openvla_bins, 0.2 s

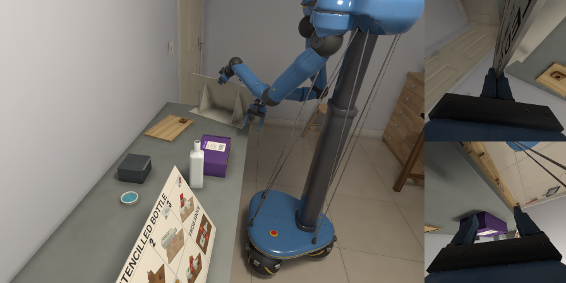R 221 -83 1493, -34 94 -7, 87 29 -40, 76. L 55 -377 1661, -33 23 91, -50 78 -38, 7. Base. Camera 773, 5 -86 -51

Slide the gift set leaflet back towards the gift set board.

128 128 128 128 128 128 205 125 126 124 127 139 134 0 128 128 128
